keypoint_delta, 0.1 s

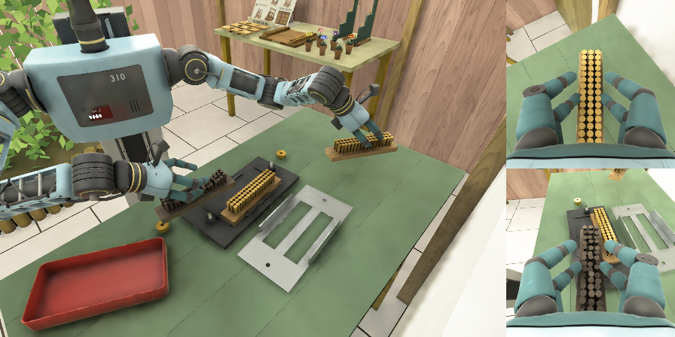R -149 451 501, 66 54 52, 62 0 -79, 38, tips 19 -27 131, 19 27 131, -19 22 131, -19 -22 131. L 306 453 673, 66 74 15, 21 1 -98, 38, tips 19 27 131, 19 -27 131, -19 -22 131, -19 22 131. Base. Camera 582, -2 64 77, 100 3 0

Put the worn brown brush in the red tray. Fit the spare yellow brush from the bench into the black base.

R448501460519500483504501483t500500500i500500500m500482494r500518494 L470500507491500461515500472t500500500i500500500m500518494r500482494 B500500500
